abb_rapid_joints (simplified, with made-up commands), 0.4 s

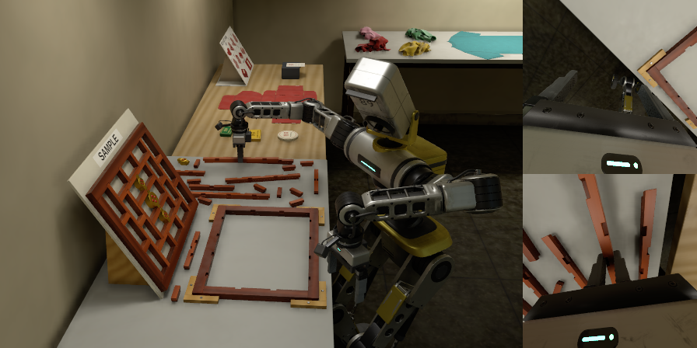R joints 118 102 -112 87 -96 96 13, 292 -604 53, 0 0 -100, -45 -89 0, 16. L joints -26 125 29 101 121 -83 26, 412 351 179, 0 0 -100, 0 -100 0, 110. Torso joints 346. Base. Camera 1000 1195 1028, -36 -80 -48, -91 42 -2
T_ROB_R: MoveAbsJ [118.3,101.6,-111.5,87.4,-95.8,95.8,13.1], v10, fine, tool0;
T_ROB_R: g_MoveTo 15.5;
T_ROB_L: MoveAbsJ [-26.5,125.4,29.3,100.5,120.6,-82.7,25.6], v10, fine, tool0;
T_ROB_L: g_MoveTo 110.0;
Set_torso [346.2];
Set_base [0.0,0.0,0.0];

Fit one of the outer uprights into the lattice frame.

T_ROB_R: MoveAbsJ [120.7,98.8,-115.2,100.7,-93.7,95.8,9.0], v300, fine, tool0;
T_ROB_R: g_MoveTo 0.0;
T_ROB_L: MoveAbsJ [-26.5,125.4,29.3,100.6,120.5,-82.7,25.6], v10, fine, tool0;
Set_base [-0.2,0.0,0.0];
